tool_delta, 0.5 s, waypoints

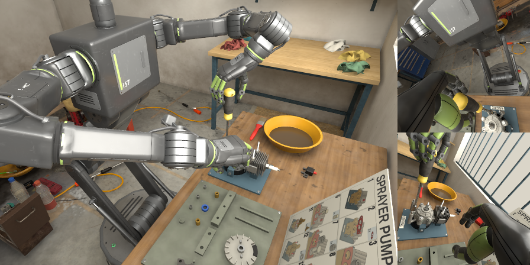R 73 458 477, 18 94 30, 85 -30 43, 45, tips 15 17 124, 24 77 125, 7 77 125, -10 40 66, -21 39 60. L 85 373 679, 1 100 0, 100 -1 3, 42, tips 16 -18 124, 22 -74 125, 4 -77 125, -13 -70 122, -29 -74 109. Base. Camera 1476, -1 60 80, 100 2 0

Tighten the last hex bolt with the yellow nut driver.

R500500500t500499500i500500500m500501500r500500500l500500500 L499500500500500487504t500502500i499497500m500499500r500492500l501494500 B500500500
